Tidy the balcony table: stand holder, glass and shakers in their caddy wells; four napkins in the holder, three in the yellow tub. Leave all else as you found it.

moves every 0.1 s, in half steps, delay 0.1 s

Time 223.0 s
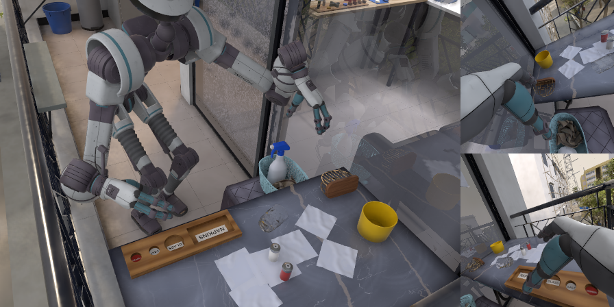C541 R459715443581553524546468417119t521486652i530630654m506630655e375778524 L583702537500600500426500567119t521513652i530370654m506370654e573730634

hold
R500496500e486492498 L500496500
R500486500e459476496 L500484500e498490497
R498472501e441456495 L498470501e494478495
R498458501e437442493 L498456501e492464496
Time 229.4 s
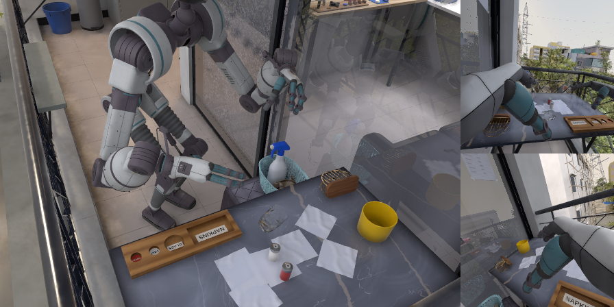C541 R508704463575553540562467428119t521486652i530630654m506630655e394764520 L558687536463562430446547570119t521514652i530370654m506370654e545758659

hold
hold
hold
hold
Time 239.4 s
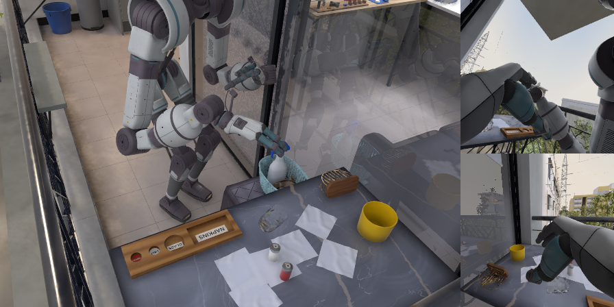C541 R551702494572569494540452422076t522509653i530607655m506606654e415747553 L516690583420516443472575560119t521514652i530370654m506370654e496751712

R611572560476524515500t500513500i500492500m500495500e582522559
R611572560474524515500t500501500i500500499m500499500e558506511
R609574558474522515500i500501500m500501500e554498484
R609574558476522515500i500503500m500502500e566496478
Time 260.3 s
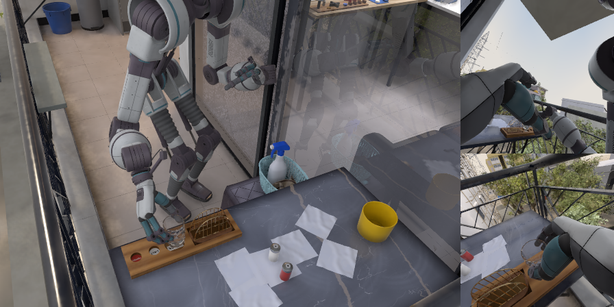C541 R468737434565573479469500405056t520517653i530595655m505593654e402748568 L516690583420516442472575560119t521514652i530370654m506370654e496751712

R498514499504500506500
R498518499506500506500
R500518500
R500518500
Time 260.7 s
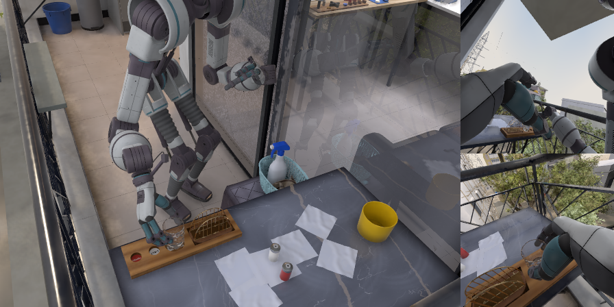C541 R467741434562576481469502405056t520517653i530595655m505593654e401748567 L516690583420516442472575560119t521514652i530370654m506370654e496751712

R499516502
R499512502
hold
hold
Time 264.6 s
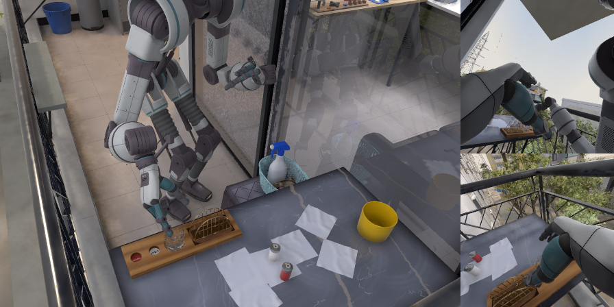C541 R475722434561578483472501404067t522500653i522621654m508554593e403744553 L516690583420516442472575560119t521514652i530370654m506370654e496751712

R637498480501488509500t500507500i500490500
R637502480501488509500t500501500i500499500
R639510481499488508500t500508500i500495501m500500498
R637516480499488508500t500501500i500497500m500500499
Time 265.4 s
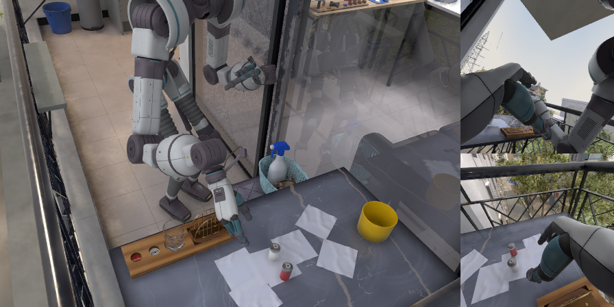C541 R528727427553585494489500401049t522511653i522607655m508554593e433738529 L516690583420516442472575560119t521514652i530370654m506370654e496751712

R561548493501492504500t500498500i500501500
R535534497t500496500i500502500m500500501
R513518500
hold
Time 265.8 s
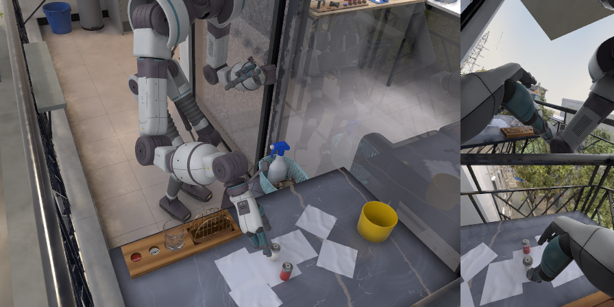C541 R542736425550587498494500400048t522511653i522605655m508554593e441736526 L517690583420516442472575560119t521514652i530370654m506370654e496751712

hold
hold
hold
R503506499t500504500i500498500
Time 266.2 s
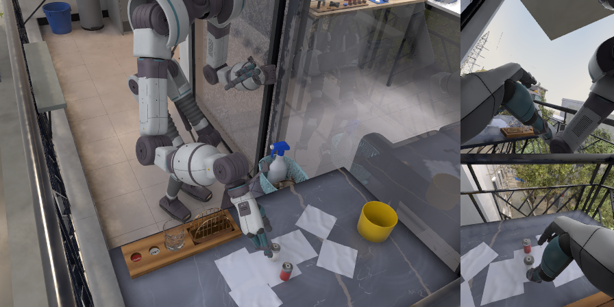C541 R543736425550587497494500400048t522511653i522605655m508554593e441737527 L516690583420516442472575560119t521514652i530370654m506370654e496751712

R506514500t500507500i500494500
R512526502t500510500i500491500
R516536501t500511500i500489500
R518542502t500510500i501489500
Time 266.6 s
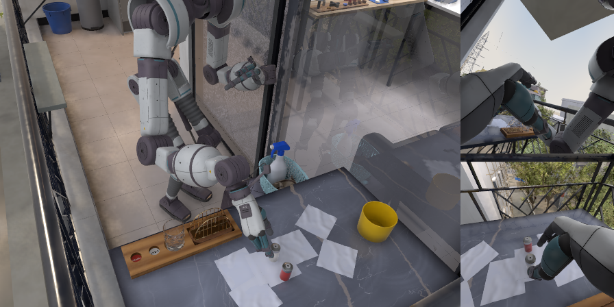C541 R544740425550587497494500400036t522519653i522598655m508554593e442737528 L516690583420516442472575560119t521514652i530370654m506370654e496751712

R516540501t500509500i501489500
R514530503t500509500i501489500
R508522501t500509500i501489500
R504510501t500510500i500494500
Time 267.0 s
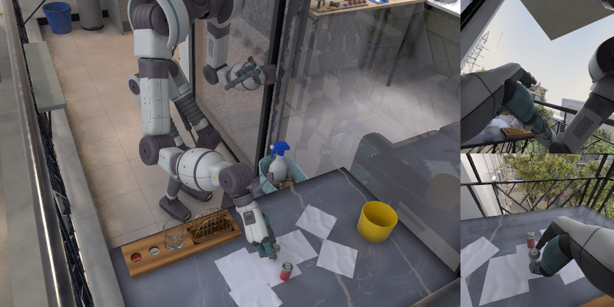C541 R548747425550587497494500400016t521532653i523582655m508554593e444739530 L516690583420516442472575560119t521514652i530370654m506370654e496751712

Rt500506500i500498500
Rt500504498i501492498m500500498
Rt501509497i503485496m500499496
Rt501515495i503481494
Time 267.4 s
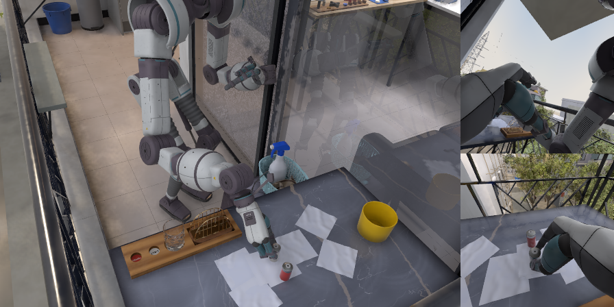C541 R548748425550587497494500400013t521534653i523581655m508554592e444739531 L516690583420516442472575560119t521514652i530370654m506370654e496751712

Rm500500496
Rt501518495i502482495m500500496
R500492500t502518495m500500496
R498480499m500500496
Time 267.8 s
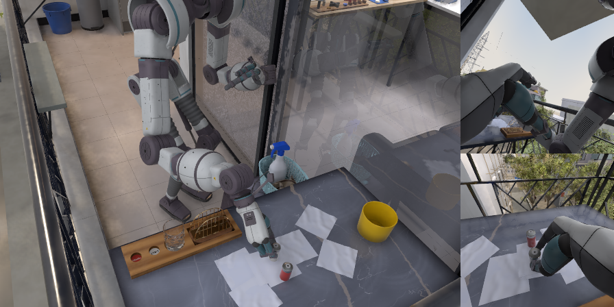C541 R548748425550587497494500400012t521534653i523579655m508554587e444739531 L516690583420516442472575560119t521514652i530370654m506370654e496751712

R492456499
R478428501m500500496
R460406499e478482472
R443398500m500500497e465480467
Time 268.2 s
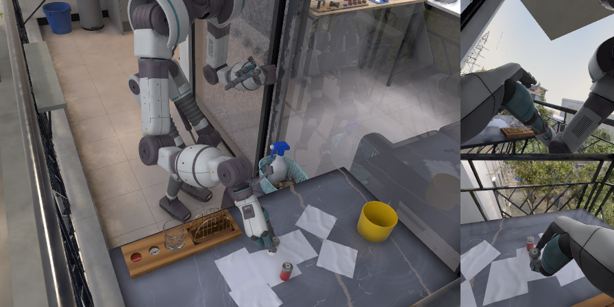C541 R545738425550586497494500400012t521534653i523579655m508554582e443738529 L517690583420516442472575560119t521514652i530370654m506370654e496751712

R424404500m500501498
R411414502
R398428502m500502498
R389442503
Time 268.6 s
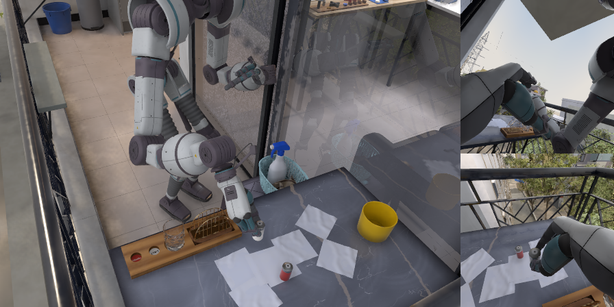C541 R530719426550586497494500400013t521534653i523579655m509555580e435734523 L516690583420516442472575560119t521514652i530370654m506370654e496751712

R381456502
R377466501
R375478501
R374486500
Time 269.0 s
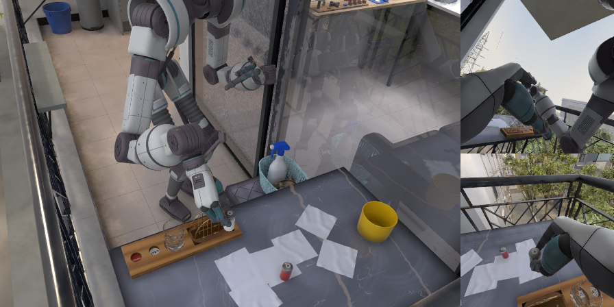C541 R507711426550586497494500400013t521534653i523579655m509556578e421733523 L516690583420516442472575560119t521514652i530370654m506370654e496751712

R374492500
R375496502
R375502502
R375506501
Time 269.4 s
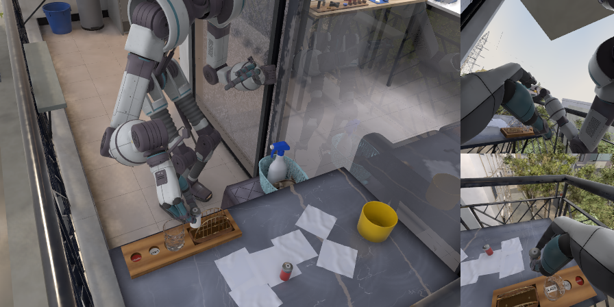C541 R481709426551586497494500400013t521534653i523579655m509556578e406733529 L516690583420516442472575560119t521514652i530370654m506370654e496751712

R378518499
R384538501
R407566501
R441594501499500502500
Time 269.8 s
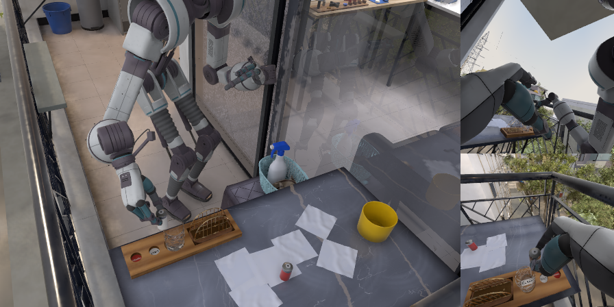C541 R457714427550586497494500400013t521534653i523579655m509556578e394734538 L516690583420516442472575560119t521514652i530370654m506370654e496751712

R473610499
R492610499
R498588499
R500560500
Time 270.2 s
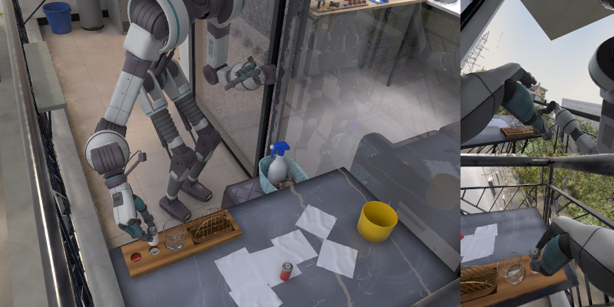C541 R452735427550587497494500400013t521534653i523579655m509556578e392739551 L516690583420516442472575560119t521514652i530370654m506370654e496751712

R500534500
hold
hold
hold
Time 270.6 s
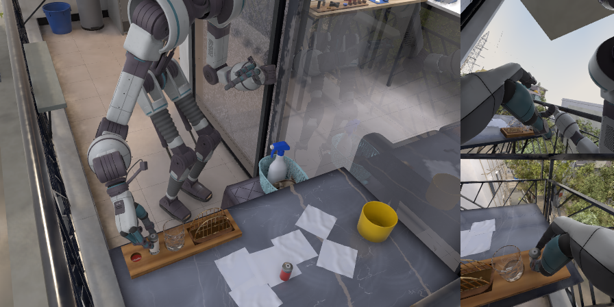C541 R452741427550587497494500400013t521534653i523579655m509556578e393741554 L516690583420516442472575560119t521514652i530370654m506370654e496751712

hold
R500504500498500499500
R498508499496500499500
R498514499
R498516499496500499500
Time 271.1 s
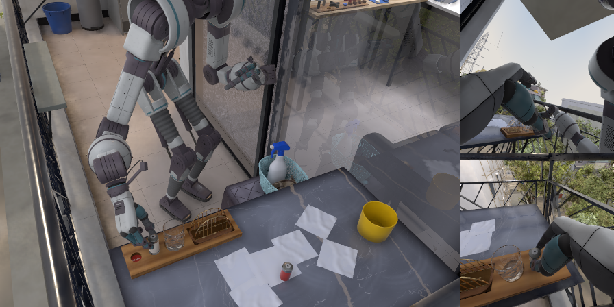C541 R452742426550586496494498400013t521534653i523579655m509556578e393741555 L516690583420516442472575560119t521514652i530370654m506370654e496751712

R500516500
R500516500
R500512500
R500512500
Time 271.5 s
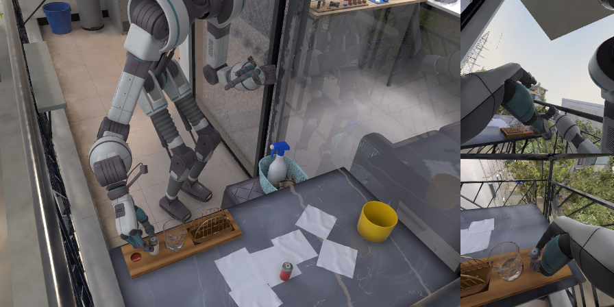C541 R451745426550586495494497400013t521534653i523579655m509556578e394742557 L516690583420516442472575560119t521514652i530370654m506370654e496751712

hold
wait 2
R500500500t501509498i501491497
Rt500499500i500499500
R500498500i500501500
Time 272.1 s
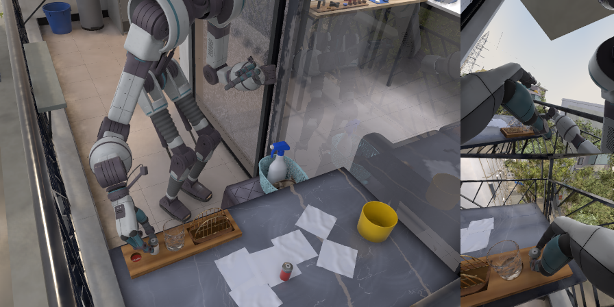C541 R451746426550586495494497400013t521534653i523580655m509556578e394742558 L516690583420516442472575560119t521514652i530370654m506370654e496751712

R498496499
R496486501t500499500i500501500
R494470500
R489442501500504500500t500495500i499505500m500500501
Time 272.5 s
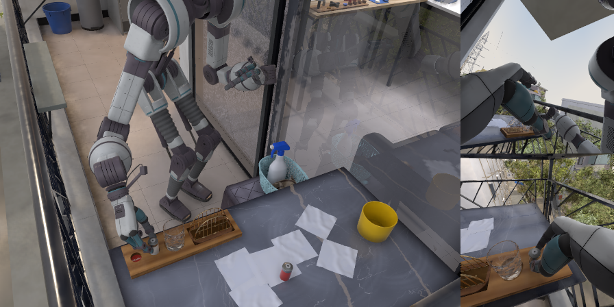C541 R451746426550586495494497400017t521532653i523582655m509556578e394742558 L516690583420516442472575560119t521514652i530370654m506370654e496751712

R489418501501510498500t500492500i499509499m500499506
R497394501503518499500t500490500i499511499m500500507
R518388502502522501500t500489500i499511499m500500507e526490448
R558406496501528503500t500489500i499511500m500500507
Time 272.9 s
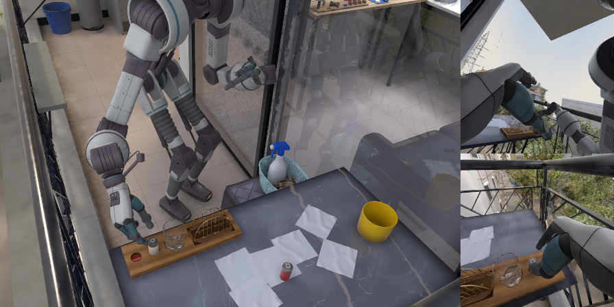C541 R449731426551586492488498401028t521525653i522590655m509555583e393740553 L516690583420516442472575560119t521514652i530370654m506370654e496751712

R600442491502530501500t501488500i500511500m500499506
R629478486502528501500t500492500i500508500m500499505
R635500486502526501500t500496500
R635514486500524500500
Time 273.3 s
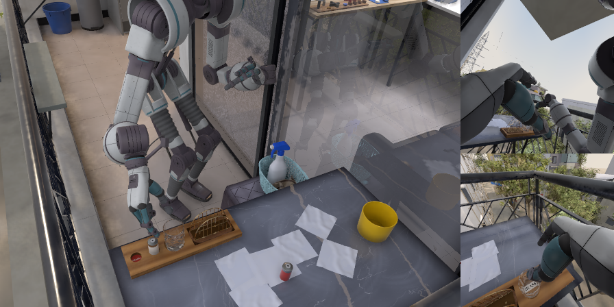C541 R466717425548586483469499405048t521511653i521604654m509555591e406740542 L516690583420516442472575560119t521514652i530370654m506370654e496751712

R633518487500522500500
R633520487500520500500t500501500
R633520487500522500500
R633522486500522500500e609494482
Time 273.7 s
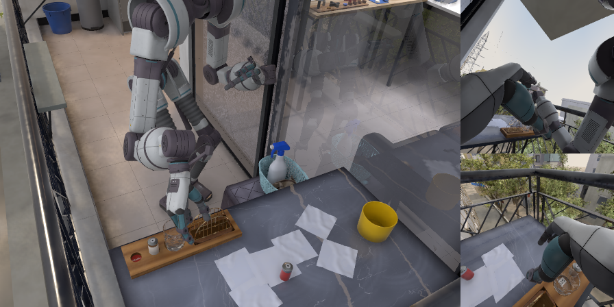C541 R492720421545586476454499411049t521510653i521605654m509554592e427742536 L516690583420516442472575560119t521514652i530370654m506370654e496751712

R632524485500522500500e609488482
R630526484500522500500e612484487
R630528484500522500500e617480491
R630532482500522500500e614474492
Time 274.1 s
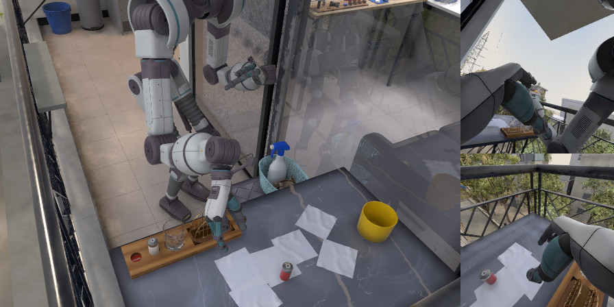C541 R522726418540586469440500420048t521511653i521605654m509554592e456738532 L516690583420516442472575560119t521514652i530370654m506370654e496751712

R627538481500522500500e612468493
R612540480500520500500e599466495
R590538482500518500500e582468496
R561532487500512500500e552476494
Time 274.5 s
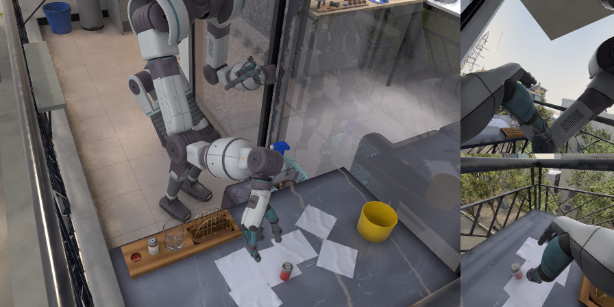C541 R543732414535587465430500429048t521511653i521605654m509554592e472733531 L517690583420516442472575560119t521514652i530370654m506370654e496751712

R537522491501508498500e521484488
R516512495e500492487
hold
hold
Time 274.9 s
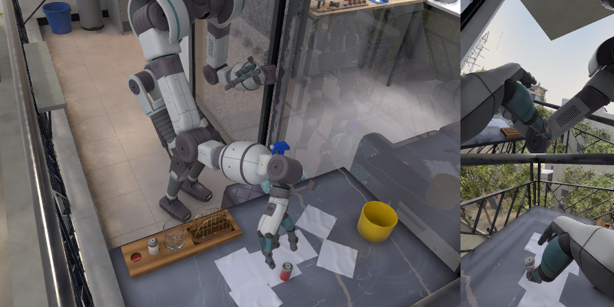C541 R553737412533587463425500434048t521511653i521605654m509554592e479729529 L516690583420516442472575560119t521514652i530370654m506370654e496751712

hold
R501506498t500503500i500497500
R503514497t500506500i500494500
R508526494t500509500i500491500
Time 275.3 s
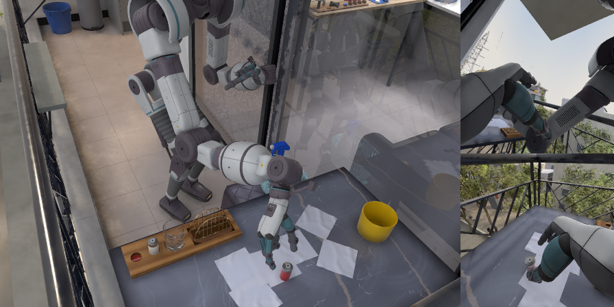C541 R553737412533587463425500433046t521512653i521603654m509554592e479729529 L516690583420516442472575560119t521514652i530370654m506370654e496751712

R513536494t500511500i500490500
R513542494t500511500i501489500
R513540494t500510500i501489500
R510532495t500509500i501489500
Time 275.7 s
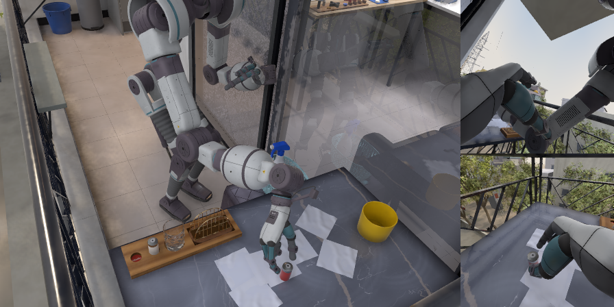C541 R555744411533587463425500433027t521525653i522591654m509554592e480729529 L516690583420516442472575560119t521514652i530370654m506370654e496751712

R508520496t500509500i501489500
R503510499t500509500i501490500
Rt500509500i500496500
Rt501503499i501496499m500500499
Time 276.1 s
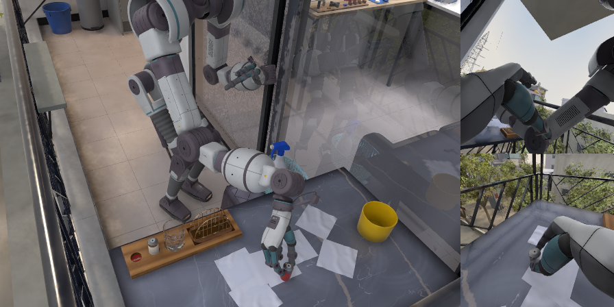C541 R556748410533587463425500433014t521533654i523581655m509554592e481729530 L516690583420516442472575560119t521514652i530370654m506370654e496751712

Rt501509497i502489496m500500496
Rt501514495i503483494
Ri502485495m500500496
Rt501517496i502484496m500500496
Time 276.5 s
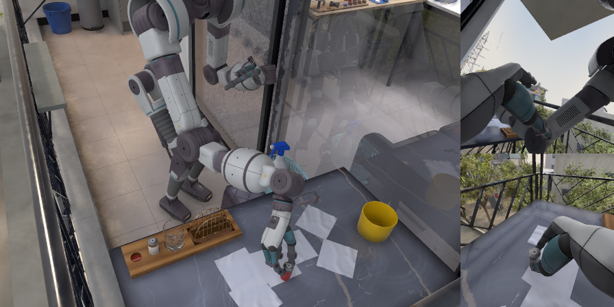C541 R556748410534587463425500433013t521533653i524579654m509555589e481729530 L516690583420516442472575560119t521514652i530370654m506370654e496751712

R498494499m500500496
R496482499m500500496
R478468501
R450454504500496500500t502517496m500500496
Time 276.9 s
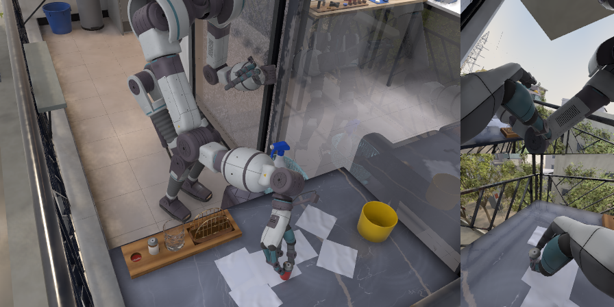C541 R556746410534587463425500433013t521534653i523579655m509555584e480729529 L516690583420516442472575560119t521514652i530370654m506370654e496751712

R419450509500494500500e435524497
R398450508500494500500m500500497
R387454509500494500500m500501498
R385460510500494500500
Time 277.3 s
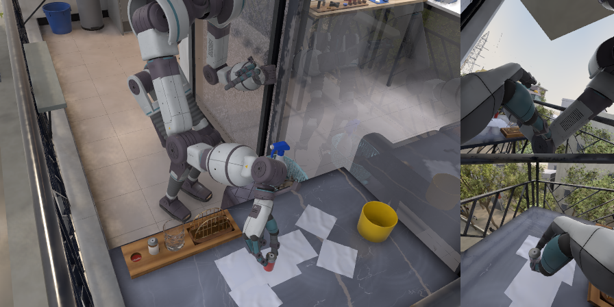C541 R539736412535586464428500431013t521534653i523579655m509555580e470733529 L516690583420516442472575560119t521514652i530370654m506370654e496751712

R385464510500494500500e412522504
R385466510500494500500e410518504
R381468509501494503500e412514504
R380470511501494503500e415512509
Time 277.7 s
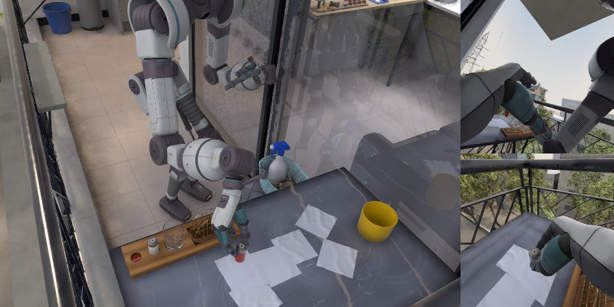C541 R517729414537586465431500428013t521534653i523579655m509556579e453738531 L517690583420516442472575560119t521514652i530370654m506370654e496751712

R380472511502494501500e415510509
R382472511500494500500e414508511
R383472509500494500500e418506513
R383470509500494500500e420502513
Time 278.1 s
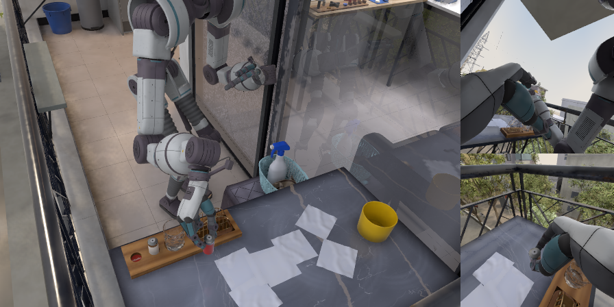C541 R493724416538586467434500425013t521534653i523579655m509556579e436740533 L516690583420516442472575560119t521514652i530370654m506370654e496751712

R383472509502494501500e422498514
R381474509502494501500e423496516
R381476509500494500500e424496519
R380480511500494500500
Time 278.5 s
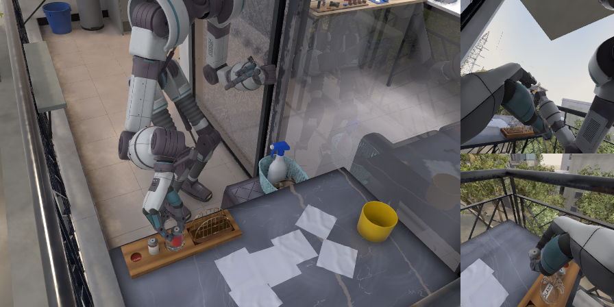C541 R469718418539586469437500422013t521534653i523579655m509556579e420740536 L516690583420516442472575560119t521514652i530370654m506370654e496751712

R382490511499494502500
R383506509500494500500
R400538509502492501500
R429574506502492501500
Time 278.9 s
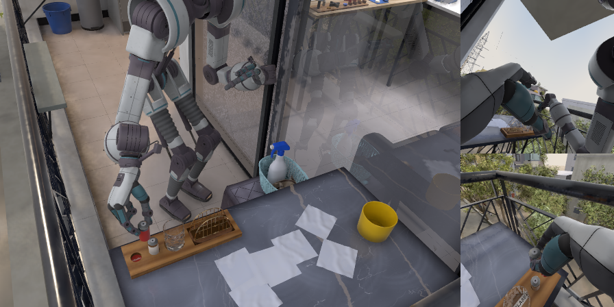C541 R446717420541586470441500419013t521534653i523579655m509556579e406740542 L516690583420516442472575560119t521514652i530370654m506370654e496751712

R463598503499494502500e473518567
R485600499497496501500
R498582499500496500500
R502558501500498500500
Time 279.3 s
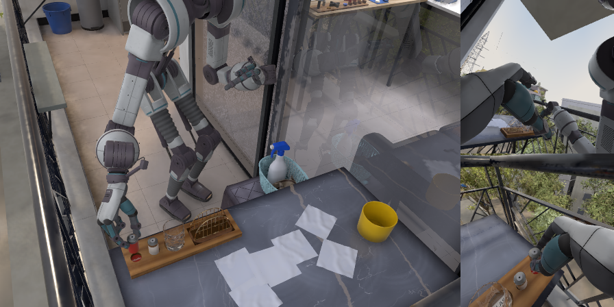C541 R438735421541587472445500417013t521534653i523579655m509556579e400743554 L516690583420516442472575560119t521514652i530370654m506370654e496751712

R502532501
hold
hold
hold
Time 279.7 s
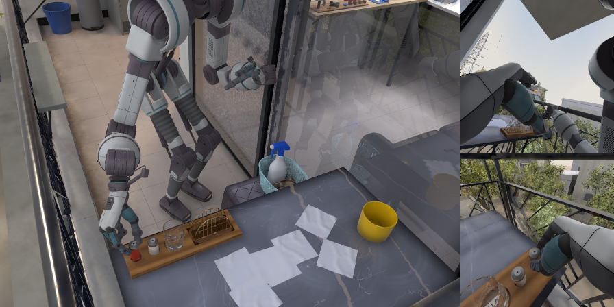C541 R439741421542587472445500416013t521534653i523579655m509556579e400745558 L516690583420516442472575560119t521514652i530370654m506370654e496751712

hold
R500502500499500497500
R497506501496500494500
R497512503494500494500
R497516503496500494500
